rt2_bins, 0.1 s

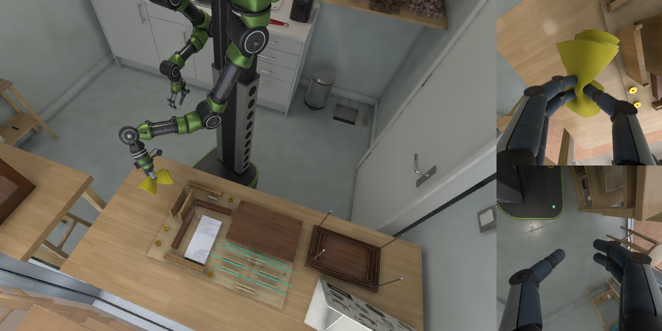R 148 -210 959, 31 4 -95, 94 13 31, 42, tips 0 -30 146, 12 29 146, -12 29 146. L 556 78 986, -1 0 -100, 20 98 0, 6, tips 0 13 145, 12 -10 146, -12 -9 145. Base. Camera 792 767 2038, -46 -31 -83, -63 77 6

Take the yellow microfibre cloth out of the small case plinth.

0 128 128 128 128 128 128 171 128 128 128 128 128 128 128 128 128 128 126 119 128 128 128 255 128 128 128 128 128 128 128 128 128 128 128 128
